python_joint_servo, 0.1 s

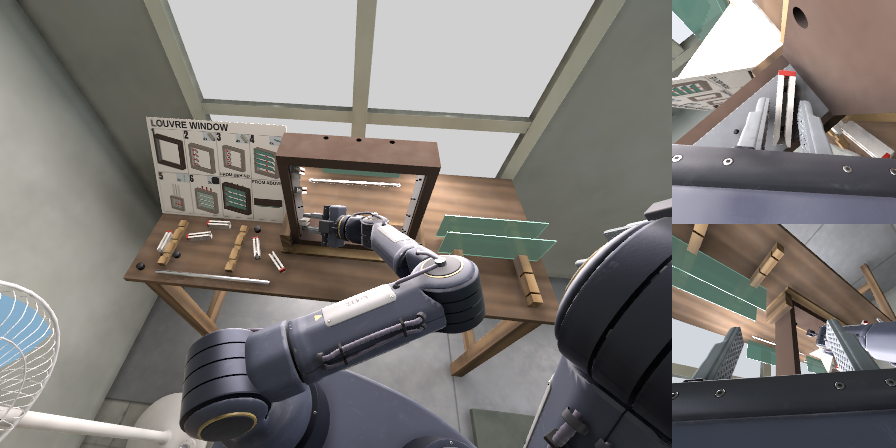R joints -65 39 -110 94 -133 -91 75, 425 -244 377, 22 38 -90, -87 50 0, 81. L joints -48 97 -68 92 -14 41 -12, 510 318 77, 10 92 -38, -67 -22 -71, 27. Torso joints 503. Base. Camera 43 29 750, 57 24 -78, 39 -92 0
right.servo_j([-1.129, 0.673, -1.915, 1.648, -2.313, -1.593, 1.311])
right.gripper.move(0.081)
left.servo_j([-0.836, 1.689, -1.194, 1.602, -0.249, 0.713, -0.209])
left.gripper.move(0.027)
torso.move(0.503)
base.move(0.000, 0.000, 0.000)

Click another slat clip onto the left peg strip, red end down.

left.servo_j([-0.850, 1.686, -1.187, 1.591, -0.246, 0.738, -0.209])
